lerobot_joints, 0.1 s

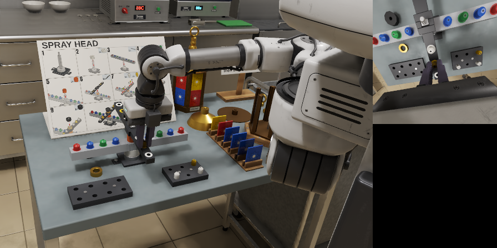R joints 69 100 -90 124 -89 82 76, 662 -55 109, 12 -3 -99, -36 -93 -1, 13. Torso joints 639. Base. Camera 76 507 590, 56 -69 -46, -75 -66 9
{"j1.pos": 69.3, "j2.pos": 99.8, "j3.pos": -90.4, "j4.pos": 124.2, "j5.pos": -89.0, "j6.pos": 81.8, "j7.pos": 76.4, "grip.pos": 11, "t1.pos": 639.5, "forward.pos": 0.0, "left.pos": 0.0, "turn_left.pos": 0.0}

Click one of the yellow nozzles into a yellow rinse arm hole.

{"j1.pos": 68.6, "j2.pos": 99.9, "j3.pos": -90.0, "j4.pos": 122.4, "j5.pos": -85.9, "j6.pos": 83.3, "j7.pos": 74.9, "grip.pos": 0, "t1.pos": 638.9, "forward.pos": -0.1, "left.pos": 0.0, "turn_left.pos": 0.0}
